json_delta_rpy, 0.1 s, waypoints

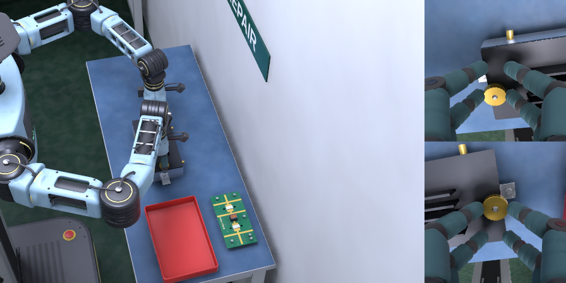R 449 -103 868, 1 0 -100, -14 -99 0, 23, tips 19 -19 132, 19 20 132, -19 16 131, -19 -16 131. L 484 87 866, 0 0 -100, -14 -99 0, 15, tips 19 16 130, 19 -15 130, -19 -19 131, -19 19 131. Base. Camera 253 -1244 2349, 19 61 -77, 96 -26 3

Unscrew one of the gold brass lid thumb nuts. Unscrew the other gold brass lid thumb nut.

{"right": {"position": {"x": -0.2, "y": -0.6, "z": -1.2}, "rotation": {"roll": 0.6, "pitch": 0.2, "yaw": 0.0}, "grip": 0.05, "thumb": {"thumb_x": 0.0, "thumb_y": 26.2, "thumb_z": -15.1}, "index": {"index_x": 0.0, "index_y": -39.0, "index_z": -24.8}, "middle": {"middle_x": 0.0, "middle_y": -34.5, "middle_z": -22.4}, "ring": {"ring_x": 0.0, "ring_y": 34.5, "ring_z": -22.4}}, "left": {"position": {"x": 0.6, "y": -0.2, "z": -0.5}, "rotation": {"roll": -0.6, "pitch": -0.1, "yaw": 0.0}, "grip": 0.00, "thumb": {"thumb_x": 0.0, "thumb_y": -23.1, "thumb_z": -11.2}, "index": {"index_x": 0.0, "index_y": 34.0, "index_z": -20.1}, "middle": {"middle_x": 0.0, "middle_y": 40.0, "middle_z": -26.0}, "ring": {"ring_x": 0.0, "ring_y": -40.0, "ring_z": -26.0}}, "base": {"forward": 0.2, "left": 0.3, "turn_left": 0.0}}
